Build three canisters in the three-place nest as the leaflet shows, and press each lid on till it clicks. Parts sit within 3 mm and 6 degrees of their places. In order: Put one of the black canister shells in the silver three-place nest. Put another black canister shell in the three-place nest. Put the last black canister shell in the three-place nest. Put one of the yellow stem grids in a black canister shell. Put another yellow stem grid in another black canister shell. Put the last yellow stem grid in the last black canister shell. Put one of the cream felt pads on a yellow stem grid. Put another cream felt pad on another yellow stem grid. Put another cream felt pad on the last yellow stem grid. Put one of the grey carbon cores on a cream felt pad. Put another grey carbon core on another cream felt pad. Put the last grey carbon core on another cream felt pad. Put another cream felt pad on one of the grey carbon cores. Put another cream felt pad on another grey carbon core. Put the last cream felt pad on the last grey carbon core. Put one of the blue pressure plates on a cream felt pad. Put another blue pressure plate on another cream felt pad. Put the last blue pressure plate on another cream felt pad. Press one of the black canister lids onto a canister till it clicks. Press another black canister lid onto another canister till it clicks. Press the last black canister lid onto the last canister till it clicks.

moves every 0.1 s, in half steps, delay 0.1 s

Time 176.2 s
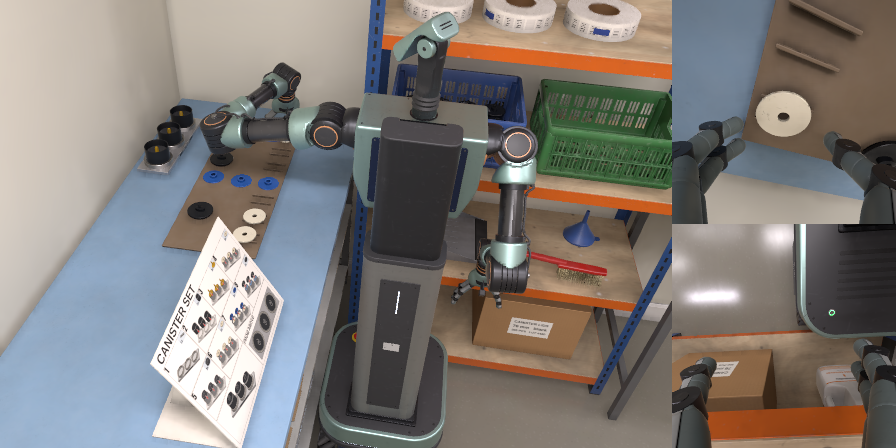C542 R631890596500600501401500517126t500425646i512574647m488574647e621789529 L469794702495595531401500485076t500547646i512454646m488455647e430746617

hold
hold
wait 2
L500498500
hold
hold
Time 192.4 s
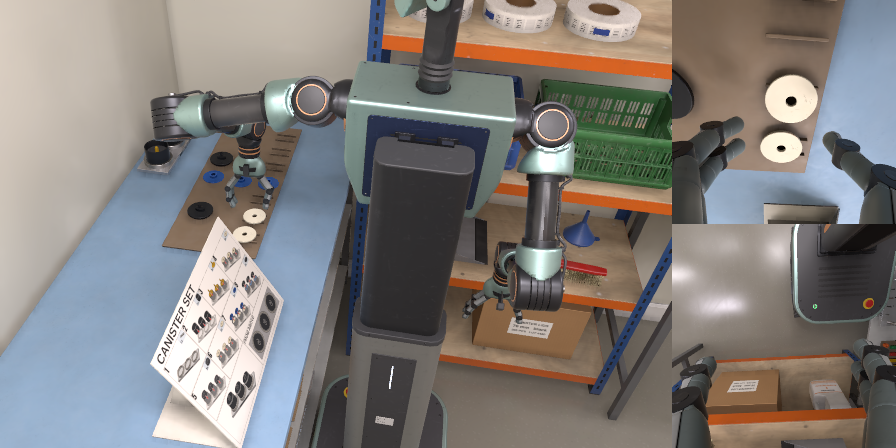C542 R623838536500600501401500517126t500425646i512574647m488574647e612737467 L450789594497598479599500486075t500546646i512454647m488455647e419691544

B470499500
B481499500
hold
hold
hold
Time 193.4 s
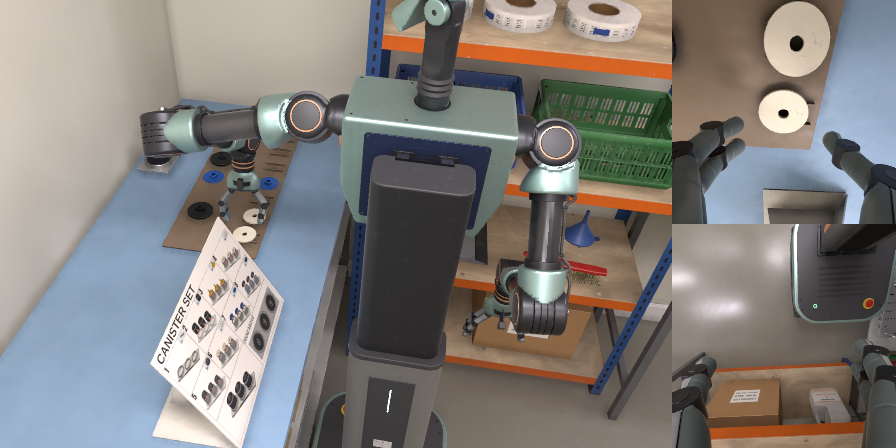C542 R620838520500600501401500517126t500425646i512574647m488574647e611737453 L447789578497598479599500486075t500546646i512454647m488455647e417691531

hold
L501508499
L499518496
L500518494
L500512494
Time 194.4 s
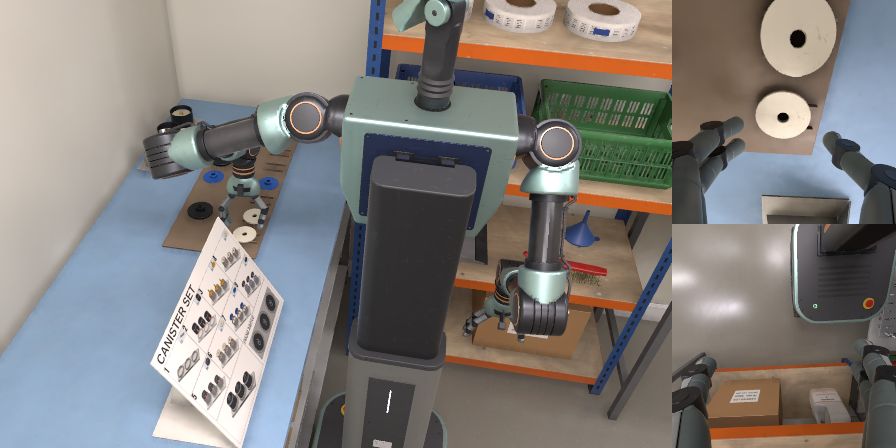C542 R620838520500600501401500517126t500425646i512574647m488574647e611737453 L447793577497598479599500486075t500546646i512454647m488455647e419701525

L499524499t500496500i500504500m500504500
L500532497i500505500m500505500
L501534499t500496500i500505500
L501528499t500496500i500505500m500505500
L503518500t500496500i500505500m500505500
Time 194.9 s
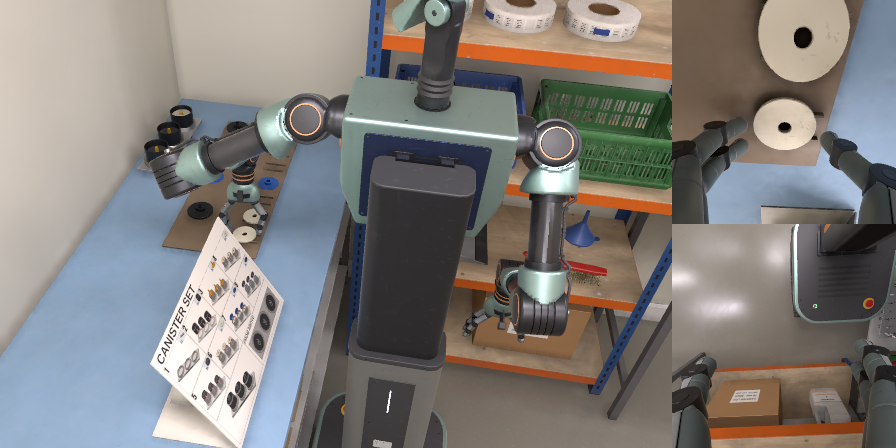C542 R620838520500600501401500517126t500425646i512574647m488574647e611737453 L447800577497598479599500486068t500543646i512458647m488458647e424712521

L503508500501500501500t500495500i500505500m500505500
Lt500500499i500505500m500505500
Lt500500499i500501500m500501500
Lt500498500i500502500m500501500
Lt500496500i500501500
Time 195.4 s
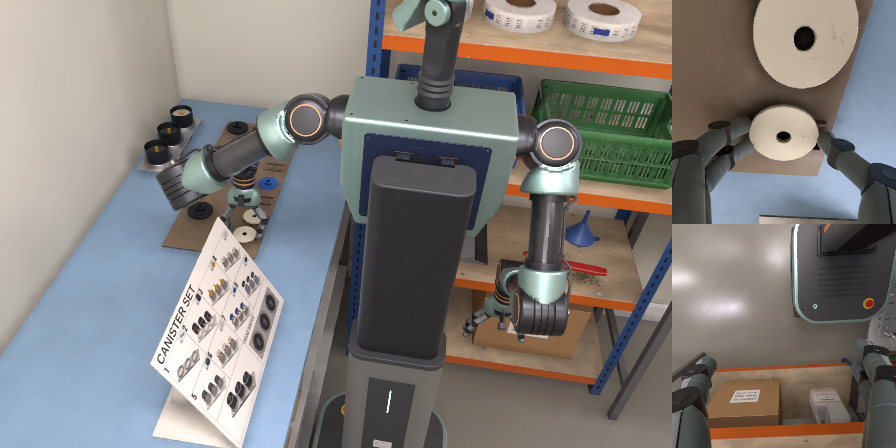C542 R620838520500600501401500517126t500425646i512574647m488574647e611737453 L447802577497598480599500487062t500541645i512461647m488463647e426715519

L500498500
Li500502500
L500496500t500498500m500502500
L497486503500502500500
L490474510500508500500
L474470522500520500500
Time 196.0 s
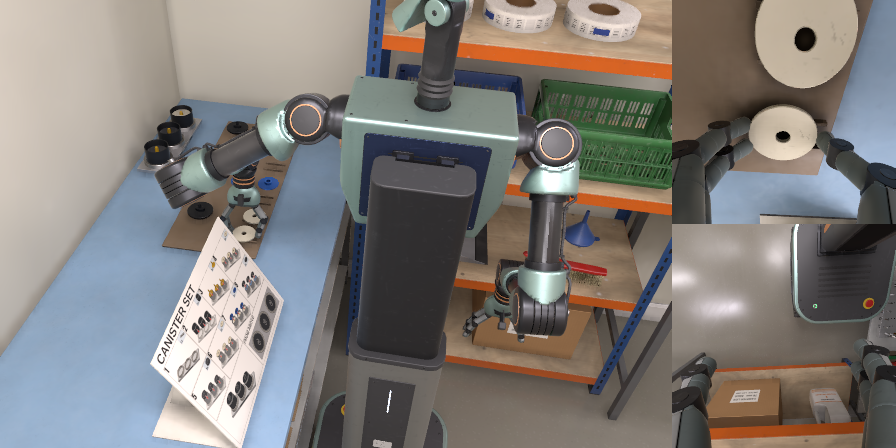C542 R620838520500600501401500517126t500425646i512574647m488574647e611737453 L447801578497598480599500486061t500540646i512461647m488462647e425714520

L458472535500530500500
L451476539500536500500
L447478537500540500500
L447480535500538500500
L447480532500538500500
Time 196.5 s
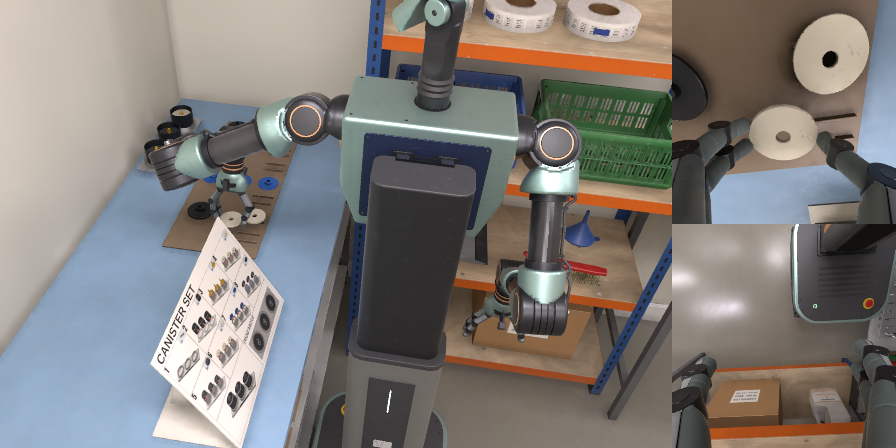C542 R620838520500600501401500517126t500425646i512574647m488574647e611737453 L436795586492598481592500460061t500540646i512461647m488462647e422707526

L446480530501538501500
L444480529501538501500
L444482526501538501500
L446482525500538500500
L444482523499538501500
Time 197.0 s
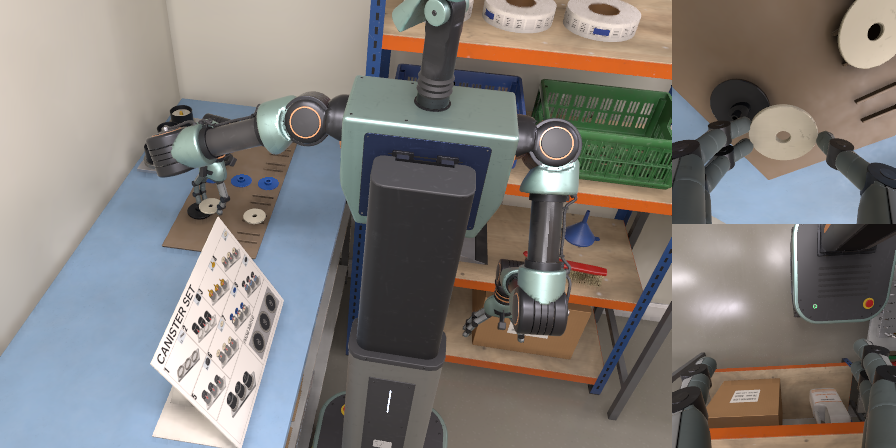C542 R620838520500600501401500517126t500425646i512574647m488574647e611737453 L420790594486598485572500431061t500540646i512461647m488462647e420702530

L443482522501540501500
L443482519501538501500
L442482517500540500500
L443484516500538500500
L440482513501538501500
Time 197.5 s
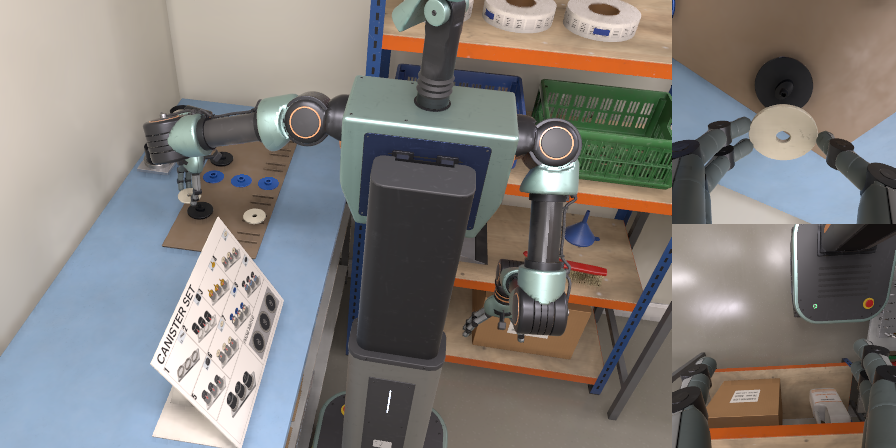C542 R620838520500600501401500517126t500425646i512574647m488574647e611737453 L405786600482598491543500410061t500540646i512461647m488462647e418696533

L439482512501538501500
L440482510499538501500
L442484509500538500500
L438484508500540500500
L438484505501538501500
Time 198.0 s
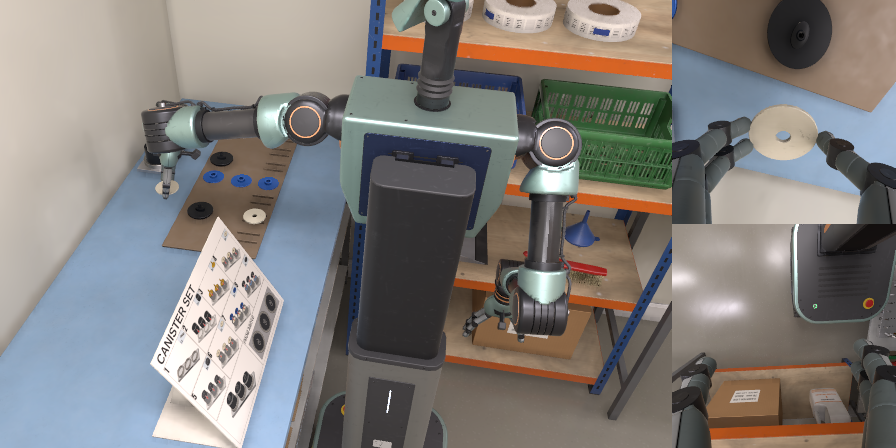C542 R620838520500600501401500517126t500425646i512574647m488574647e611737453 L388782604480598498510500400061t500540646i512461647m488462647e417690535

L439484503501538501500
L436482500499538501500
L436484498499538501500
L435484496501538501500
L434484495501538501500
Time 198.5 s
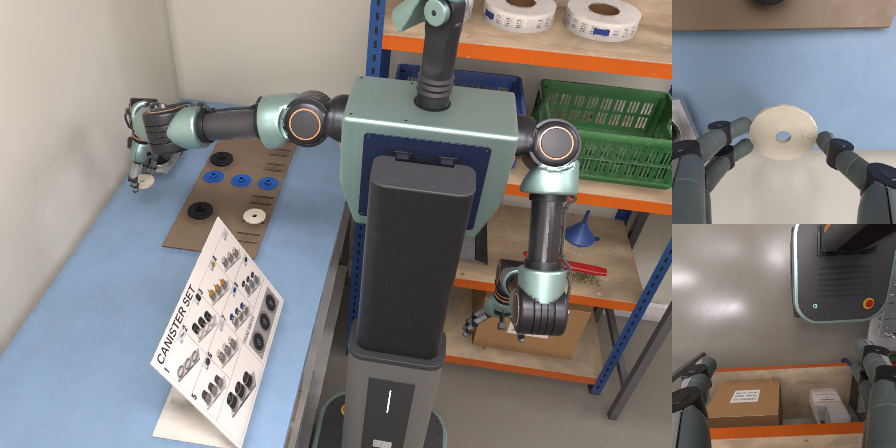C542 R620838520500600501401500517126t500425646i512574647m488574647e611737453 L371778605480598505475500403061t500540646i512461647m488462647e418692536

L446486493500532500500
L459490492499526501500
L477494494500516503500
hold
hold
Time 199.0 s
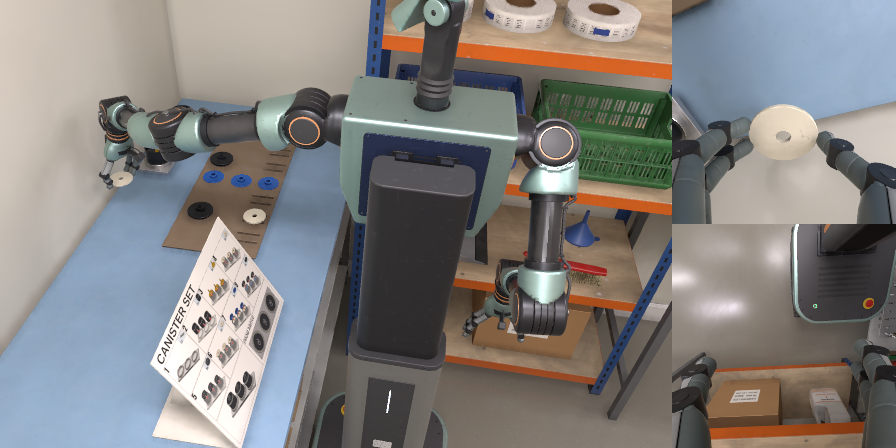C542 R620838520500600501401500517126t500425646i512574647m488574647e611737453 L358776603482598511451500413061t500540646i512461647m488462647e420697541

hold
hold
B501500500
B507500500
B518500500
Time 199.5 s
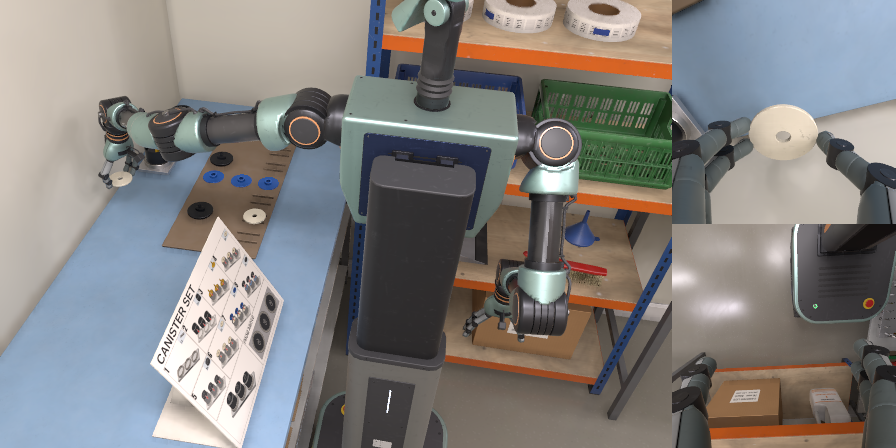C542 R620838520500600501401500517126t500425646i512574647m488574647e611737453 L358776604481598511451500413061t500540646i512461647m488463647e420697540

B532500500
L506500509497500500500 B545500500
L505502514 B553500500
B560500500
B565500500
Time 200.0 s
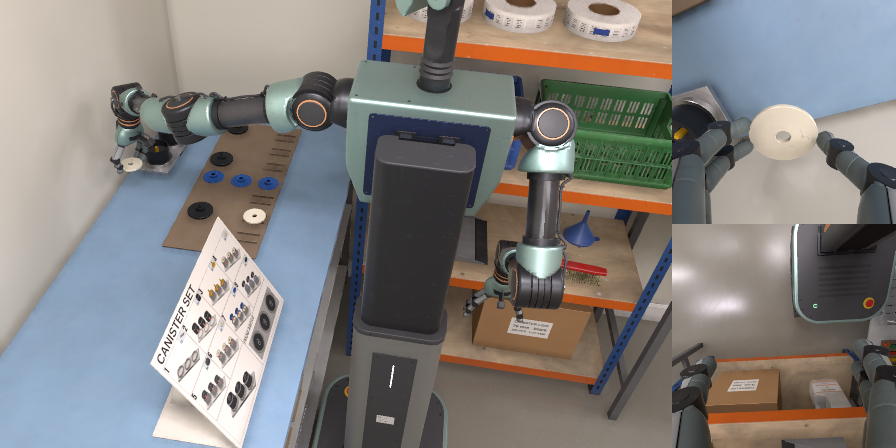C542 R624838541500600501401500517126t500425646i512574647m488574647e614738471 L361776624482598510451500413061t500540646i512461647m488463647e424698559

B565500500
B562500500
B555500500
B546500500
B537500500
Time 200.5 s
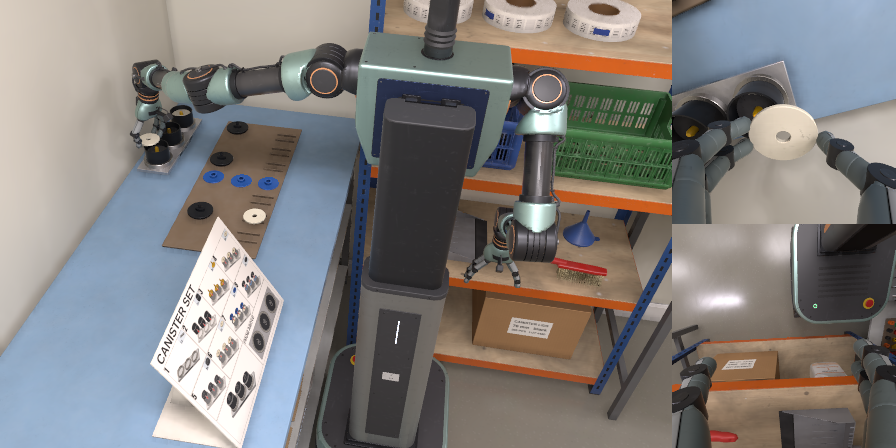C542 R630838573500600500401500517126t500425646i512574647m488574647e619737503 L367776657482598510451499413061t500540646i512461647m488463647e429698591

B524500500
B511500500
hold
hold
hold
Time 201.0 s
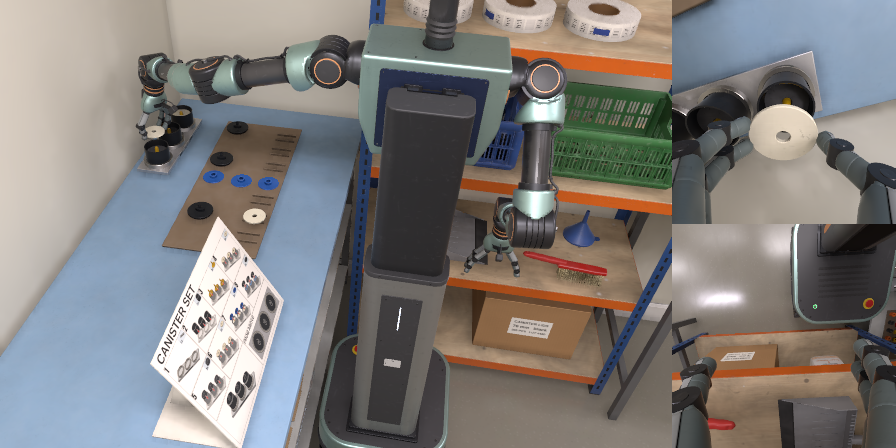C542 R631838581500600500401500517126t500425646i512574647m488574647e621737514 L368776665482598510451499413061t500540646i512461647m488463647e431698602

hold
hold
hold
hold
hold
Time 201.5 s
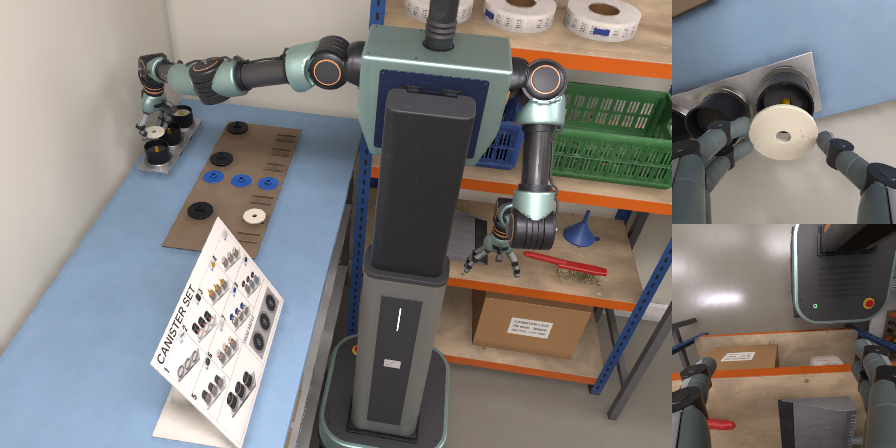C542 R631838581500600500401500517126t500425646i512574647m488574647e621737514 L368776665482598510451500413061t500540646i512461647m488463647e431698602

hold
hold
L501508499
L501516496
L503518497
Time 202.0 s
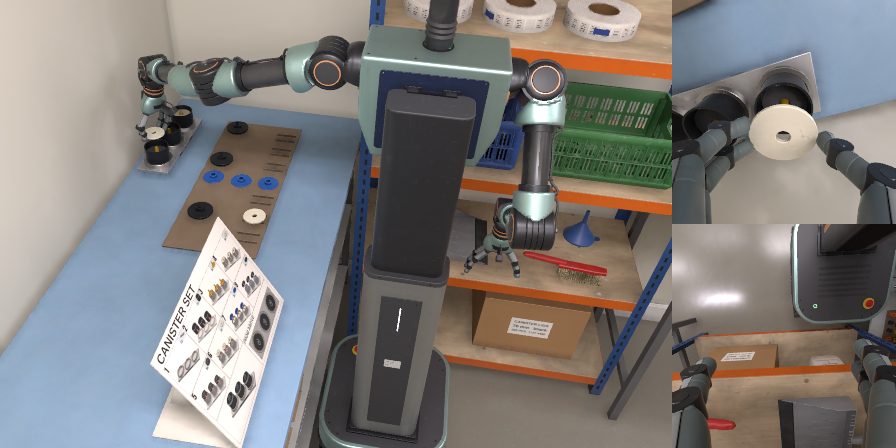C542 R631838581500600501401500517126t500425646i512574647m488574647e621737514 L368777664482598510451500413061t500540646i512461647m488463647e432699603

L501512496
hold
hold
hold
hold
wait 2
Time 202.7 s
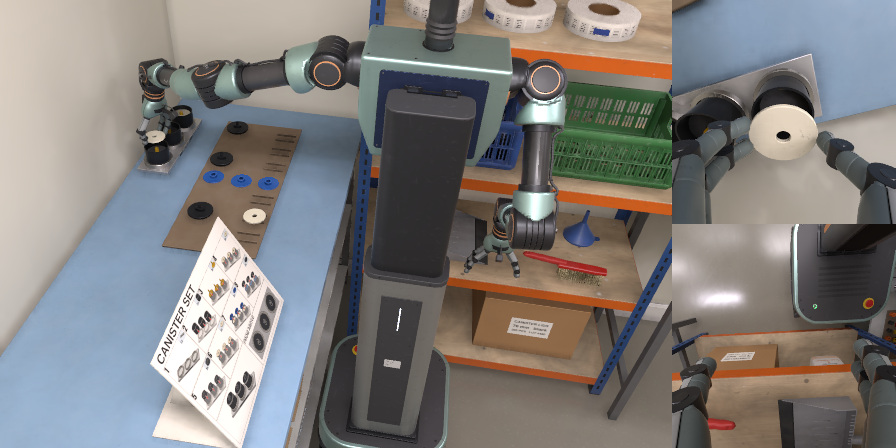C542 R631838581500600501401500517126t500425646i512574647m488574647e621737514 L368780664482598510451500413061t500540646i512461647m488463647e433701603

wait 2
L500504500
L500514500
L501522501
L503522500
L503518500
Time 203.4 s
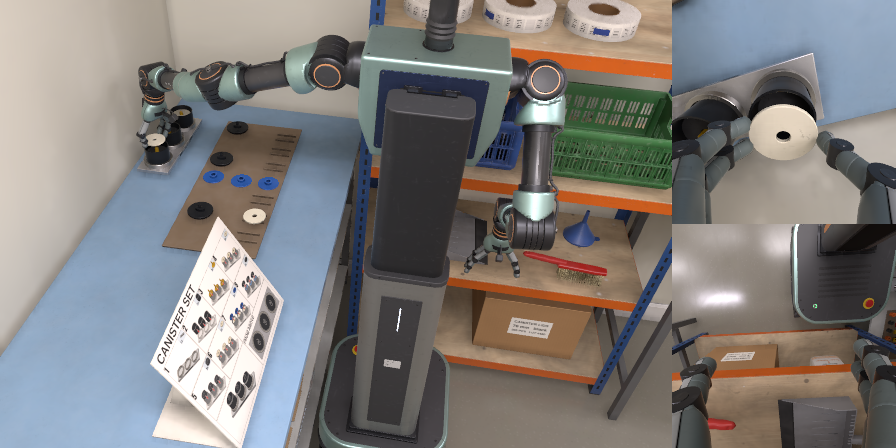C542 R631838581500600501401500517126t500425646i512574647m488574647e621737514 L368784664482598510451500413061t500540646i512461647m488463647e434703606

L504512499t500498500
L504504499t500499500i500501500m500501500
Lt500501500i500499500m500499500
Lt500502500i500497500m500497500
Lt500504500i500496500m500496500
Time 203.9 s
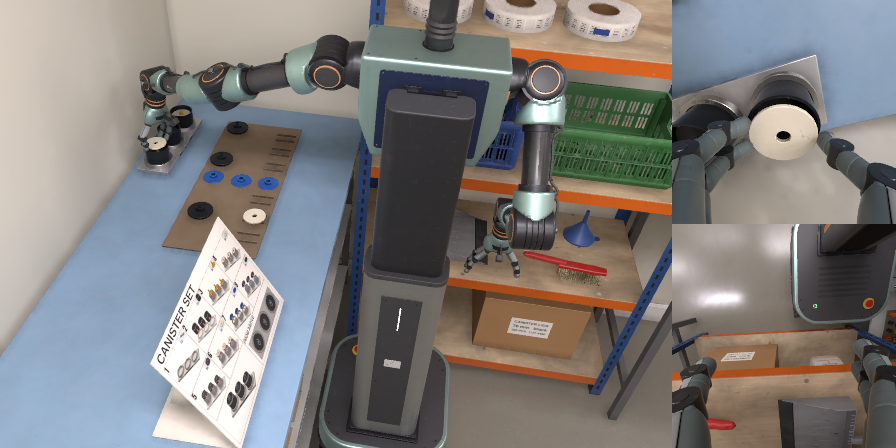C542 R631838581500600501401500517126t500425646i512574647m488574647e621737514 L368786664482598510451500413062t500541646i512461647m488462647e436705609

Lt500505500i500495500m500495500
Lt500505500i500495500m500493500
Lt500504500i500496500m500495500
hold
hold
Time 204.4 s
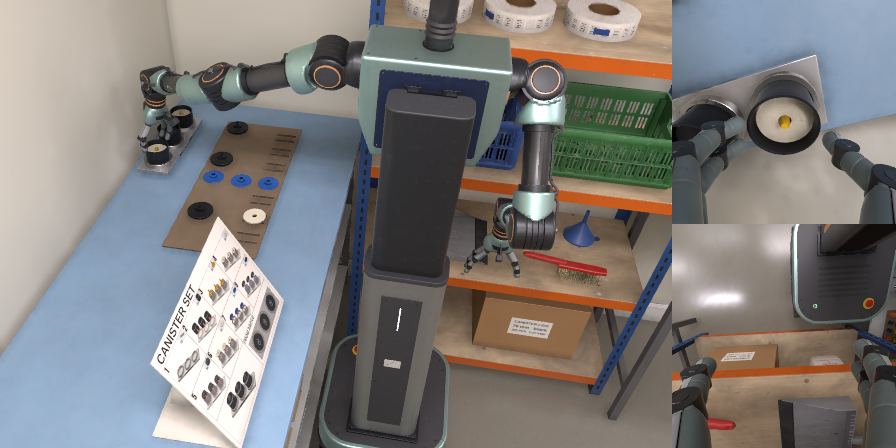C542 R631838581500600501401500517126t500425646i512574647m488574647e621737514 L368786664482598510451500413075t500547646i512455647m488455647e436705609

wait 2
L511488503500498500500
L522482509500496500500
L546484516500494500500
L568490521501490501500
L589494523501486501500
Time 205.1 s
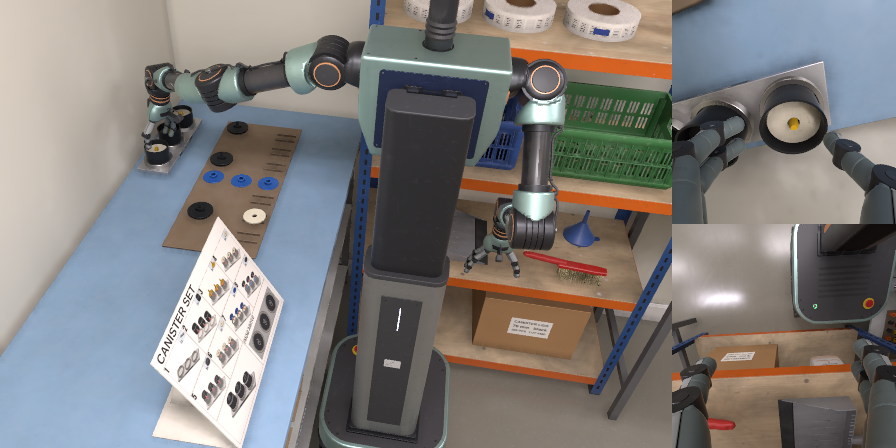C542 R631838581500600501401500517126t500425646i512574647m488574647e621737514 L373784667481598509453499412076t500547646i512454647m488454647e434704604

L604496521500484500500
L612498514500482500500
L612502506501480499500
L615502495501480499500
L613502488501480501500
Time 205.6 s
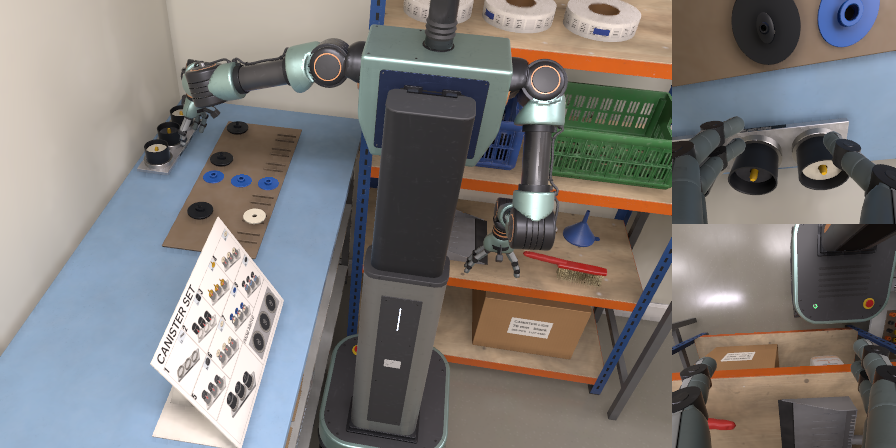C542 R631838581500600500401500517126t500425646i512574647m488574647e621737514 L398784671478597507466499406076t500547646i512454647m488454647e430697596

L609504478501478501500
L607506469500478500500
L604506458500478500500
L598504449500480500500
L596504441500480500500
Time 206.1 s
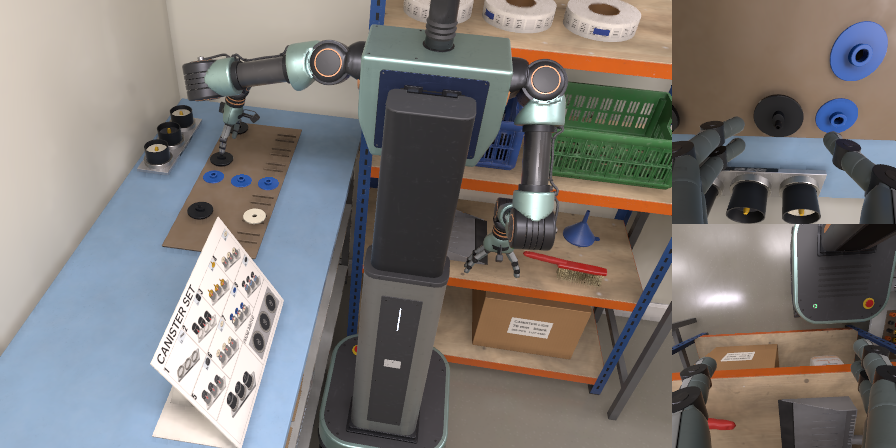C542 R631838581500600501401500517126t500425646i512574647m488574647e621737514 L425786666476597504483499401076t500547646i512454647m488454647e428693594

L590506435500480500500
L585506426500480500500
L578506419500480500500
L563504425499484501500
L552504430499486501500
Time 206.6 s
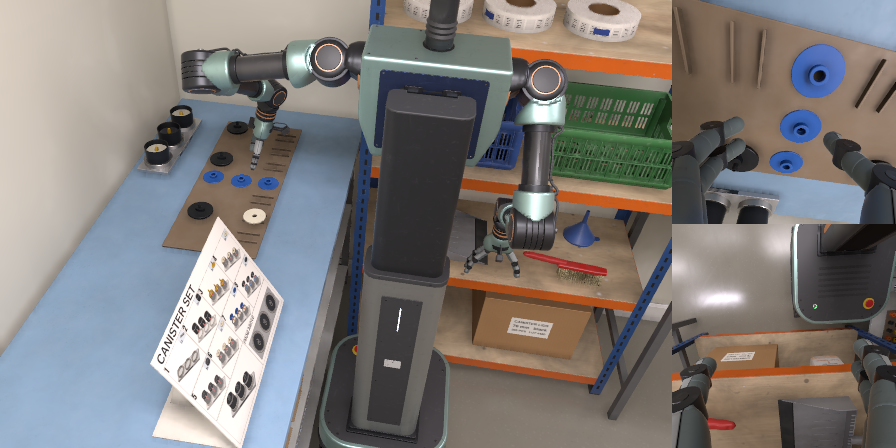C542 R631838581500600501401500517126t500425646i512574647m488574647e621737514 L450788647475597500502500400076t500547646i512454647m488454647e427687594

L538504444500490500500
L523502458500492500500
L513500476
hold
hold
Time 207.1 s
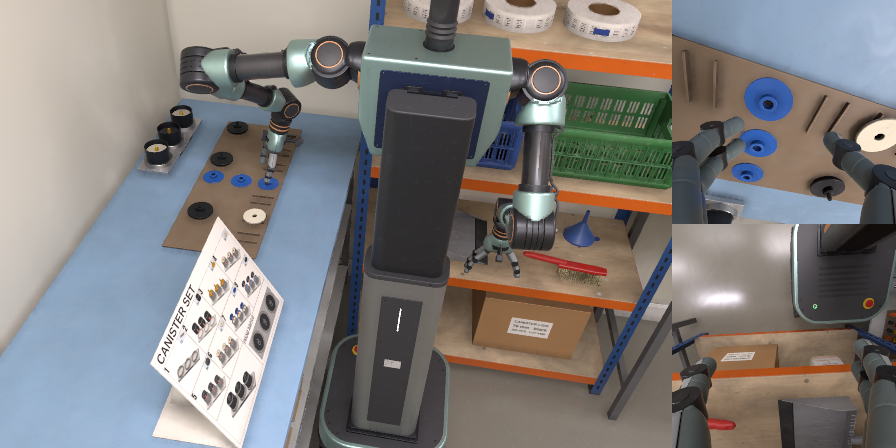C542 R631838581500600501401500517126t500425646i512574647m488574647e621737514 L459789634474596497511500401076t500547646i512454647m488454647e426686593

hold
hold
hold
L501500501
hold
hold
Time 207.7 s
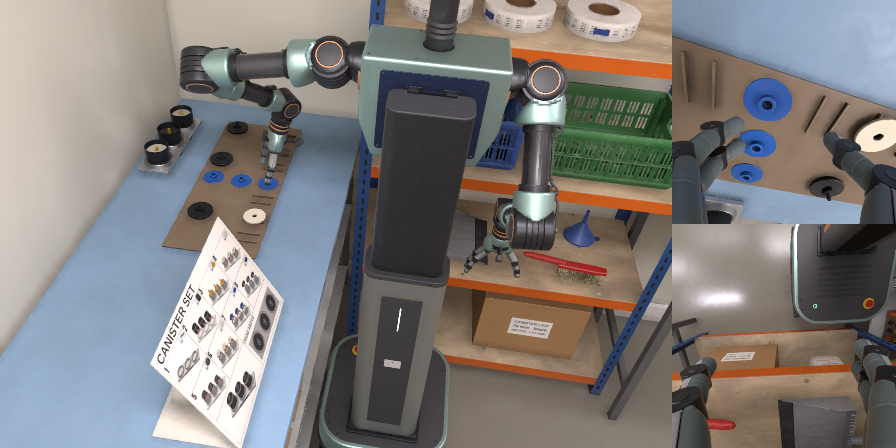C542 R631838581500600501401500517126t500425646i512574647m488574647e621737514 L459789634474597497511500401076t500547646i512454647m488454647e426687592

hold
hold
B496500500
L501498499 B485500500
B469500500
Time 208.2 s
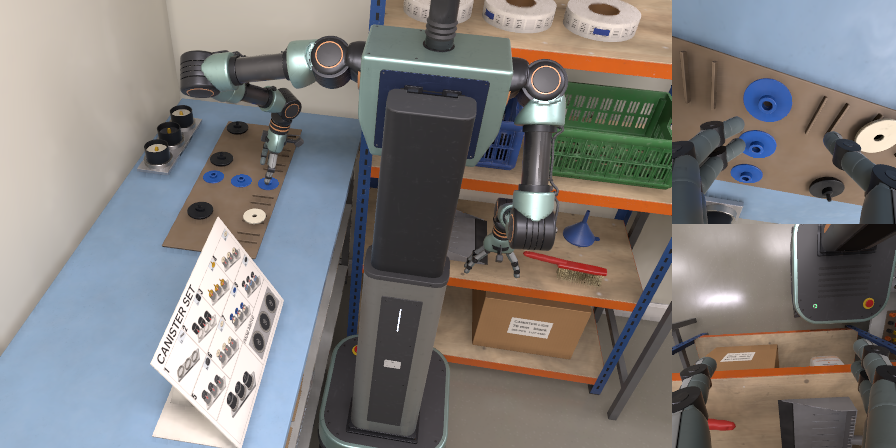C542 R631838580500600500401500517126t500425646i512574647m488574647e621737514 L459789634474597497511500401076t500547646i512454647m488454647e426688591

B455500500
B446500500
B443500500
B445500500
B454500500
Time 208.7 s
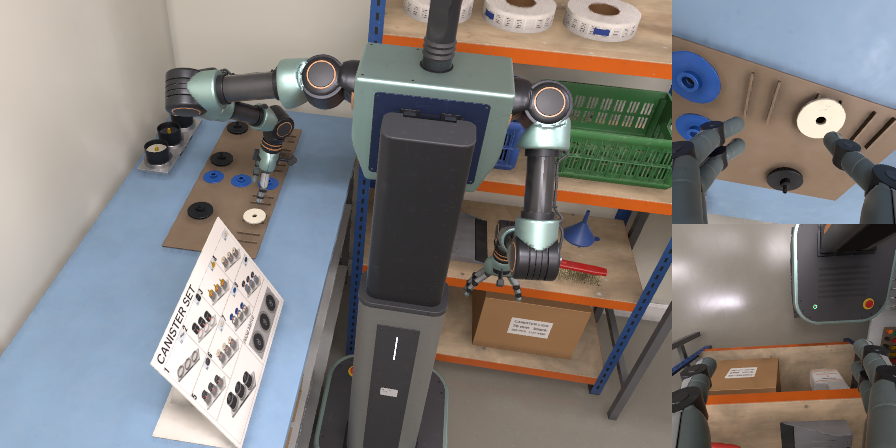C542 R627838557500600501401500517126t500425646i512574647m488574647e617737491 L455789610474597497511500401076t500547646i512454647m488454647e422687569

B468500500
B486500500
L504502513497500500500
L504502510
hold
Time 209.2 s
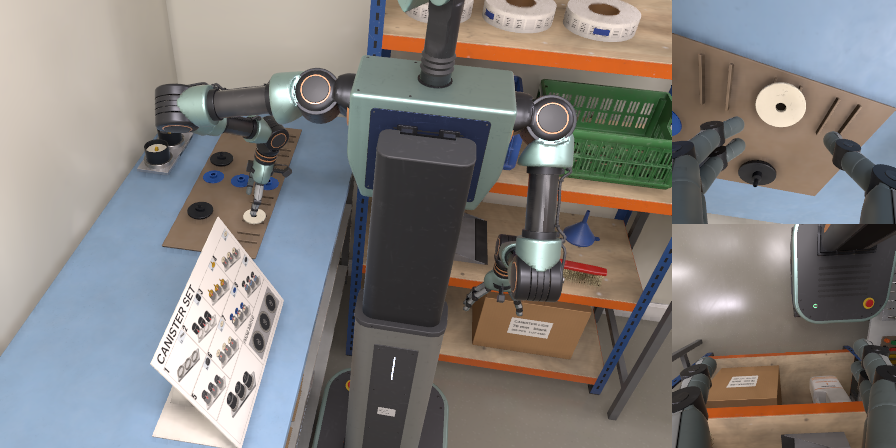C542 R625838544500600501401500517126t500425646i512574647m488574647e615738477 L452789597475597497511500401076t500547646i512454647m488454647e420688553

hold
hold
hold
hold
hold
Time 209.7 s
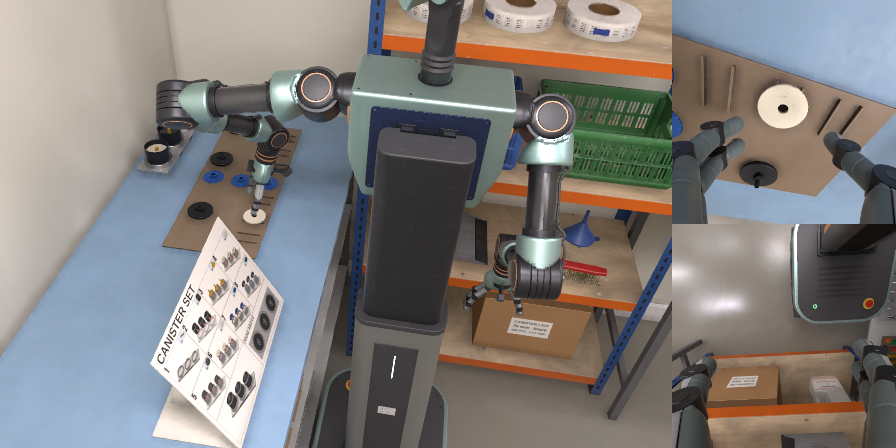C542 R624838543500600501401500517126t500425646i512574647m488574647e615737477 L453789597474597497511500401076t500547646i512454647m488454647e420687555

hold
hold
L499508499
L500518497
L501520496
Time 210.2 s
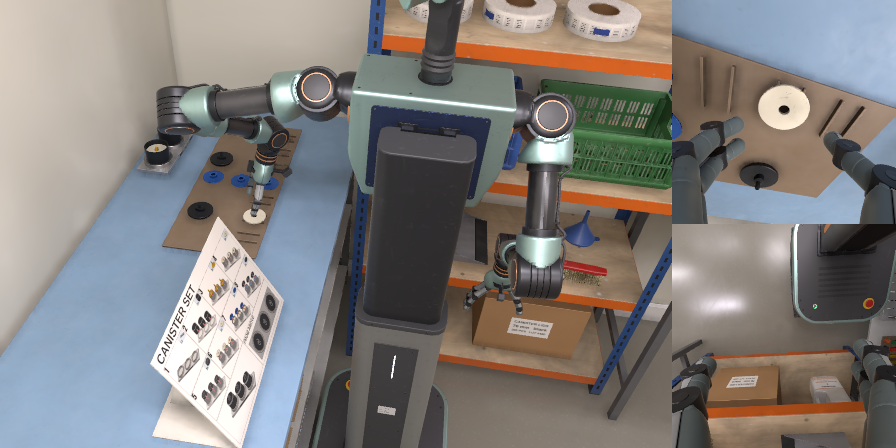C542 R625838544500600500401500517126t500425646i512574647m488574647e615737477 L452790597474597496511499401076t500547646i512454647m488454647e420690552

L503512497
L500506500
hold
hold
hold
